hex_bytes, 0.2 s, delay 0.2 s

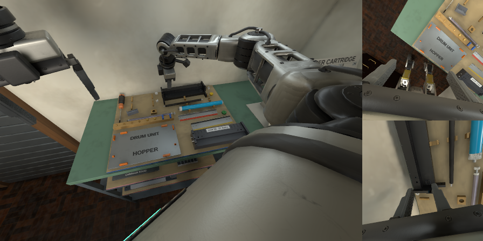R -68 374 558, -7 96 28, 25 28 -92, 39. L -251 180 188, 0 100 0, 79 0 61, 110. Base. Head -38 51. Camera 498, 0 78 63, 100 0 0

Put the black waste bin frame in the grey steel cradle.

83D7C48777FD806811A56800800800800800800000800800800800800
